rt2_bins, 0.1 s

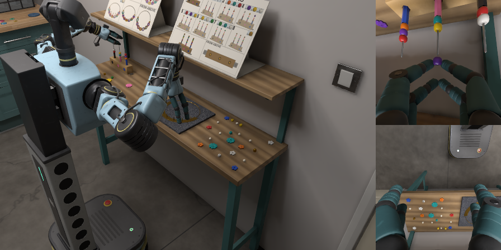R 250 -349 1072, 0 0 -100, 0 100 0, 112, tips 19 -66 131, 19 66 131, -19 66 131, -19 -66 131. L 600 570 987, 80 -24 -55, 28 96 0, 9, tips 18 11 131, 19 -14 131, -19 -7 129, -19 8 129. Base. Camera -362 -1108 1706, 55 60 -58, 74 -67 1

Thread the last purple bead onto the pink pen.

0 128 128 128 128 128 128 0 128 128 128 128 128 128 128 128 128 128 128 128 127 128 127 128 128 128 255 128 128 128 128 128 128 128 128 128 128 128 128 128 128 128
